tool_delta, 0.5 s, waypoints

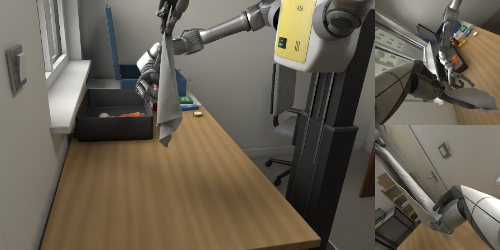R -67 280 971, 68 41 -61, -67 0 -74, 26, tips 15 30 135, 26 72 135, 7 72 135, -11 43 71. L -58 69 933, -31 94 -13, 39 0 -92, 0, tips 18 -46 134, 29 -54 136, 7 -50 133, -11 -47 60. Base. Camera 551, 2 36 93, 100 -5 0

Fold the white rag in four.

R500499504t500500500i500500500m500500500r500500500 L500500500500500500500t503471486i492516493m499510494r500500500
